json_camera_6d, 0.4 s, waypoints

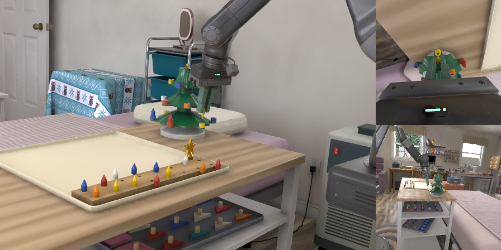R 43 -48 1397, -20 89 41, -81 8 -58, 10. Base. Camera 1158, 6 -97 -22
{"arm": {"position": [0.043, -0.048, 1.397], "rotation": [0.546, 0.451, -0.706, -0.813, 0.084, -0.576], "gripper": 0.010}, "base": [0.000, 0.000, 0.000]}

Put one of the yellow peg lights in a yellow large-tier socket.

{"arm": {"position": [0.043, -0.030, 1.401], "rotation": [0.545, 0.452, -0.706, -0.813, 0.082, -0.576], "gripper": 0.008}, "base": [0.000, 0.000, 0.000]}
